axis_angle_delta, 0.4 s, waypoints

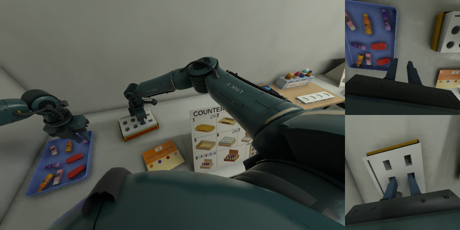R 559 -45 66, 10 0 -99, -99 -6 -10, 28. L 488 206 143, 2 0 -100, -19 -98 0, 26. Base. Head -24 47. Camera 102 -33 567, 62 -28 -73, -41 -91 0

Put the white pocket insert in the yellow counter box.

right position: 0.5 0.1 -1.1; rotation: -0.04 1.00 0.01 6.3; gripper: 1.5
left position: 0.0 0.1 0.0
head: 0.1 -0.1
